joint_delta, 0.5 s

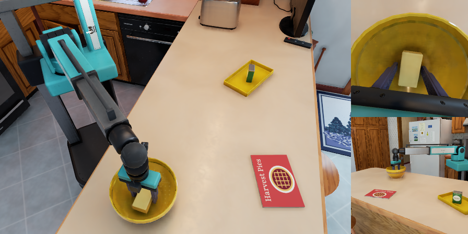R joints -7 92 261 0 -92 52, 825 93 29, 0 0 -100, 71 71 0, 71. Torso joints 663. Camera 1219 36 877, -60 29 -74, 45 89 -2

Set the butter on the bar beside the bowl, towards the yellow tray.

R500500500500500500492
